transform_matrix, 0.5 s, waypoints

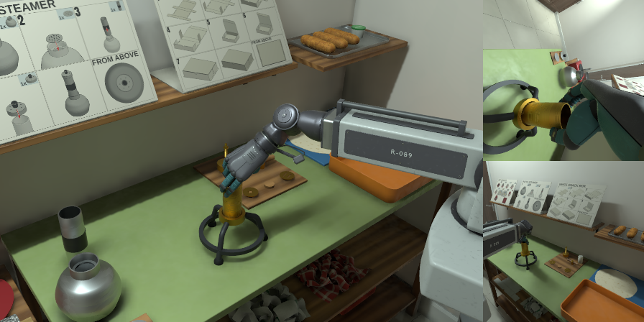R 632 139 988, 52 -4 -85, 3 100 -2, 43, tips 16 17 122, 24 76 123, 7 74 123, -8 28 65, -17 31 56. Base. Camera 21 998 1709, 48 -71 -52, -82 -58 3
matrix: -0.853 0.035 0.520 0.632 0.019 0.999 -0.035 0.139 -0.521 -0.020 -0.853 0.988; gripper: 0.043; thumb: 0.016 0.017 0.122; index: 0.024 0.076 0.123; middle: 0.007 0.074 0.123; ring: -0.008 0.028 0.065; little: -0.017 0.031 0.056
base: 0.000 0.000 0.000

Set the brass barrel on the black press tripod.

matrix: -0.852 0.032 0.523 0.632 0.015 0.999 -0.036 0.139 -0.523 -0.023 -0.852 0.988; gripper: 0.058; thumb: 0.015 0.009 0.122; index: 0.024 0.085 0.123; middle: 0.007 0.085 0.123; ring: -0.008 0.028 0.068; little: -0.017 0.031 0.058
